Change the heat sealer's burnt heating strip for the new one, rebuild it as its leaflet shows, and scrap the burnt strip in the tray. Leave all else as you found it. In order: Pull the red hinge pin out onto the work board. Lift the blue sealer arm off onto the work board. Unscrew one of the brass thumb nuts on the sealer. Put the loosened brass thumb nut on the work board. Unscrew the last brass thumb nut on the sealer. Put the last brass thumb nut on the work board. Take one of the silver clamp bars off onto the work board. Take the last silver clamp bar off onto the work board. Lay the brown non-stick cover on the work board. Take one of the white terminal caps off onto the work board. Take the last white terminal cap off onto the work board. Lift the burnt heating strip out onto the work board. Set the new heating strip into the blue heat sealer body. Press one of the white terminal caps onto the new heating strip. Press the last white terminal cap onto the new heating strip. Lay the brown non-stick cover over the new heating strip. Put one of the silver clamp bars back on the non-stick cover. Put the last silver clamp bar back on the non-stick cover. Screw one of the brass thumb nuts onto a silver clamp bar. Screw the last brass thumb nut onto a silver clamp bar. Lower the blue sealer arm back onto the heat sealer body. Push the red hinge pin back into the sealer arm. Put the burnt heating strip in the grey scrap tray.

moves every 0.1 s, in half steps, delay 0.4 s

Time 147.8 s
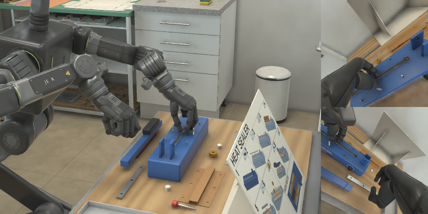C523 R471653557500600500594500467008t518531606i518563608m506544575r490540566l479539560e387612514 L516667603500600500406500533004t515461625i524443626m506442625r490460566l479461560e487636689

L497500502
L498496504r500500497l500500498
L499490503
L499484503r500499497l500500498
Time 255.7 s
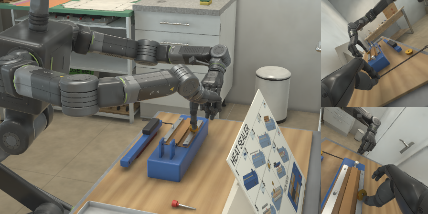C523 R533660603511599513562483576056t523505624i524576626m507576625r490541566l479539560e448612539 L538671655487593465531538587000t513458624i524452625m506447625r490458560l478459554e486640724

R455502506t500507498e470494473
R459496524t501495502e487486489
R471494538t504486505e502486503
R494494541t505478507e520494518
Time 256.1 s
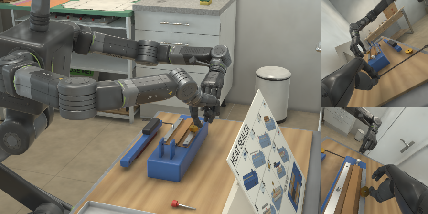C523 R531663602511598514562482576023t517539620i524576626m507576625r490541566l479539560e446614537 L538672656487593465531538587000t513458624i524452625m506447625r490458560l478459554e486640724

R519500533t502478505e530500527
R538502517t499484503
R540500497t498490501
R531498477t496494500 Li500498500
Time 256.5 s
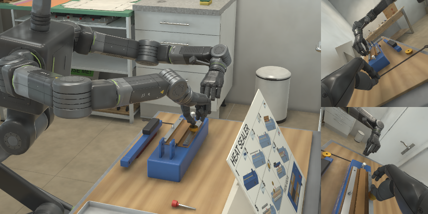C523 R525662606512598515562481576024t517538621i524576626m507576625r490541566l479539560e442612534 L538671656487593464531538587000t513458624i524452625m506447625r490458560l478459554e486640725

R516500460t494494500
R495500452t493492500
R475502457t494490501
R458504476t497488501
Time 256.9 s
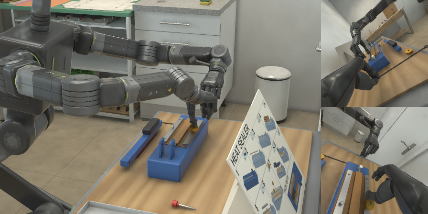C523 R531662609512598515562481576040t520522624i524576626m507576625r490541566l479539560e447612539 L538671656487593464531538587000t513458624i524452625m506447625r490458560l478459554e486640725

R452502501t501489501e476492479
R461498525e491488493
R478498538t504497500e507486508 Li501498500
R504498542t503502500
